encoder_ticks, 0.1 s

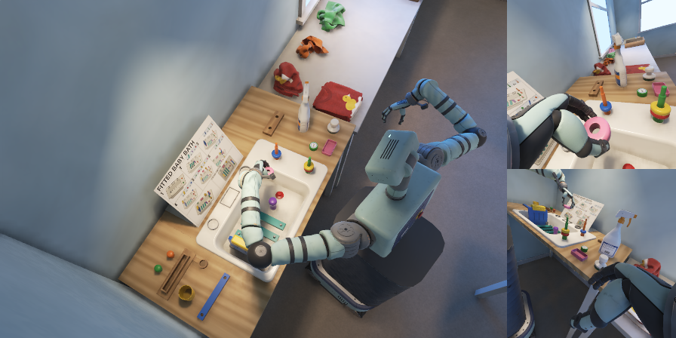R joints -30 64 49 116 147 -100 12, 267 -427 210, -21 38 -90, 87 50 0, 56, tips 13 5 105, 18 73 105, 4 73 106. L joints 81 79 -68 105 130 -53 27, 506 171 257, -25 -40 -88, -85 53 0, 38, tips 13 -13 104, 18 -63 105, 3 -65 105. Torso joints 230. Base. Camera -5 644 1597, 37 -29 -88, -72 -69 -8
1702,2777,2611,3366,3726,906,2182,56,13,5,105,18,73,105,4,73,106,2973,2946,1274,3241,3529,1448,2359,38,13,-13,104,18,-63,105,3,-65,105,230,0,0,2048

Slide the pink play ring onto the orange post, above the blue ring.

1703,2777,2609,3364,3725,906,2182,56,13,5,104,18,73,105,4,73,105,3034,2866,1280,3162,3561,1377,2381,22,13,-24,102,18,-56,104,3,-61,104,230,0,0,2048
